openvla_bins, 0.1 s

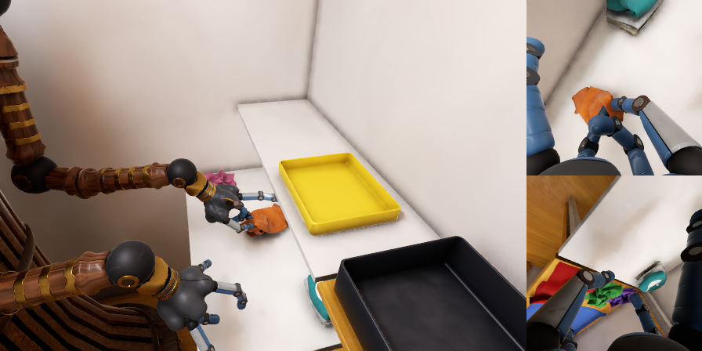R -107 336 704, 46 63 62, 85 -52 -10, 52, tips 0 -12 179, 146 0 158, 0 60 179, -146 0 158. L -44 159 951, 64 58 51, 9 60 -80, 1, tips 0 5 175, 139 0 161, 3 -15 181, 26 0 113. Camera 1615, 3 -81 -59

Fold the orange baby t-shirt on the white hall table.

128 128 127 128 128 128 69 128 128 128 128 128 128 128 128 128 128 128 128 126 129 126 128 128 128 0 128 128 128 128 128 128 128 128 128 128 128 128
